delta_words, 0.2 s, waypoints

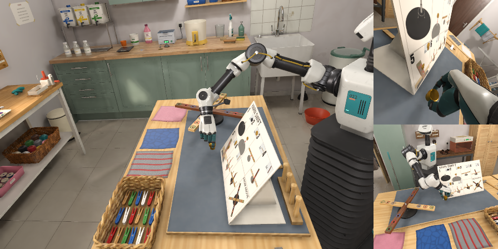R 52 695 967, 0 100 0, 0 0 -100, 14, tips 15 27 124, 17 68 126, 6 44 64, -10 41 57, -22 41 52. Base. Camera 770, -5 51 86, 100 10 0

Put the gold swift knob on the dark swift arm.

R right 3 up 12 away 19 ccw 6 close 14t502521493i501480494m500501499r500500500l501499500 B500500500
